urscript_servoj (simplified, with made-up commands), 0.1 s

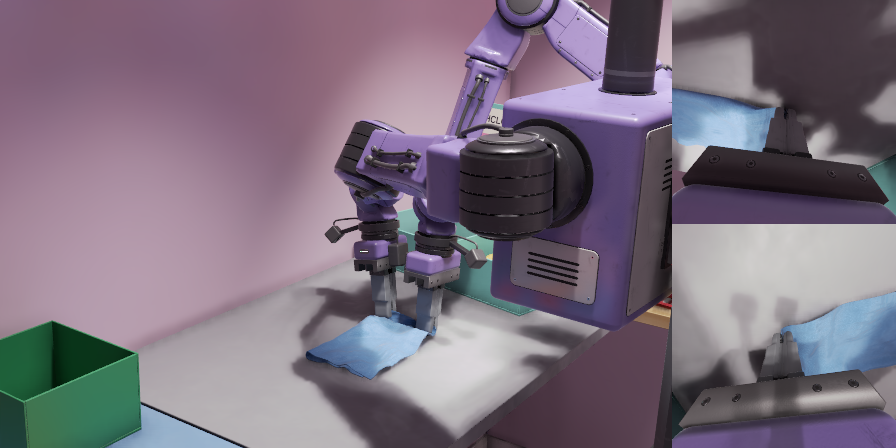R joints 130 -4 19 117 -24 -16 45, 392 -103 16, -1 11 -99, -3 99 11, 3. L joints 86 -19 58 42 -34 -92 -94, 481 -108 16, -20 8 -98, 4 -100 -9, 4. Torso joints 757. Base. Camera -424 1126 625, 61 -74 -29, -77 -64 2
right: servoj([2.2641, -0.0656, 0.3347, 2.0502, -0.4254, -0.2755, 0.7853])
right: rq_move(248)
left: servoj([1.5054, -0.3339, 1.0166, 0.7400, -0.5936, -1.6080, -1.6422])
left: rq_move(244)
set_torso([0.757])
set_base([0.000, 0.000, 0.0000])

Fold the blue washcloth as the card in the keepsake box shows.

right: servoj([2.3388, -0.1127, 0.3770, 2.0638, -0.3722, -0.3504, 0.8420])
right: rq_move(243)
left: servoj([1.5938, -0.2280, 1.0407, 0.9240, -0.5974, -1.5482, -1.6277])
left: rq_move(255)
set_base([0.000, 0.000, 0.0002])
